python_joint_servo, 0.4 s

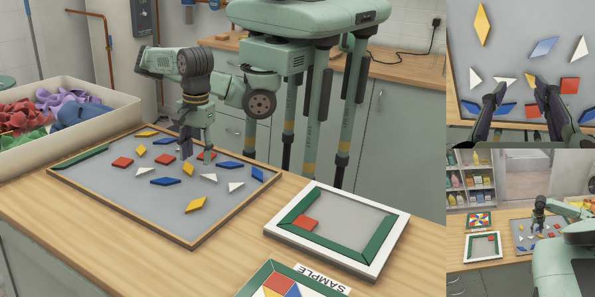R joints 48 106 -65 119 -64 102 64, 585 104 74, 1 1 -100, 24 -97 0, 53. Torso joints 574. Base. Camera 1187 822 576, -62 -64 -46, -72 69 1
arm.servo_j([0.836, 1.858, -1.142, 2.079, -1.109, 1.776, 1.113])
arm.gripper.move(0.053)
torso.move(0.574)
base.move(0.000, 0.000, 0.000)

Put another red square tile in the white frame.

arm.servo_j([1.124, 1.858, -1.161, 2.108, -1.107, 1.753, 0.830])
torso.move(0.575)
